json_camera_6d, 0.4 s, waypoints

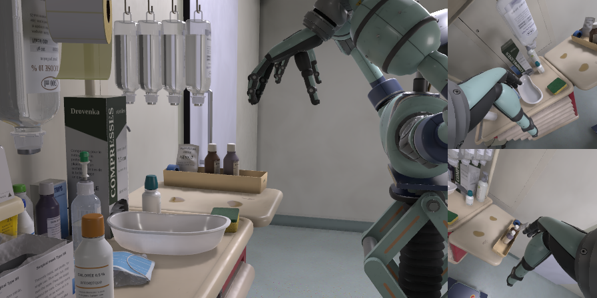R 217 -204 1411, -1 99 16, -97 -5 24, 96, tips 15 -12 123, 21 106 124, 4 106 125, -13 107 122. L 120 -100 947, -1 99 16, 97 5 -24, 96, tips 15 12 123, 21 -106 124, 4 -106 125, -13 -107 122. Camera 1346, 1 -99 -16
{"right": {"position": [0.217, -0.204, 1.411], "rotation": [-0.241, 0.156, -0.958, -0.971, -0.049, 0.236], "gripper": 0.096, "thumb": [0.015, -0.012, 0.123], "index": [0.021, 0.106, 0.124], "middle": [0.004, 0.106, 0.125], "ring": [-0.013, 0.107, 0.122]}, "left": {"position": [0.120, -0.100, 0.947], "rotation": [0.241, -0.151, 0.959, 0.970, 0.048, -0.237], "gripper": 0.096, "thumb": [0.015, 0.012, 0.123], "index": [0.021, -0.106, 0.124], "middle": [0.004, -0.106, 0.125], "ring": [-0.013, -0.107, 0.122]}}

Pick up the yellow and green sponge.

{"right": {"position": [0.217, -0.203, 1.412], "rotation": [-0.241, 0.156, -0.958, -0.971, -0.049, 0.236], "gripper": 0.096, "thumb": [0.015, -0.012, 0.123], "index": [0.021, 0.106, 0.124], "middle": [0.004, 0.106, 0.125], "ring": [-0.013, 0.107, 0.122]}, "left": {"position": [0.115, -0.088, 0.955], "rotation": [0.234, -0.158, 0.959, 0.972, 0.048, -0.229], "gripper": 0.095, "thumb": [0.015, 0.008, 0.124], "index": [0.021, -0.101, 0.125], "middle": [0.004, -0.101, 0.125], "ring": [-0.013, -0.102, 0.122]}}
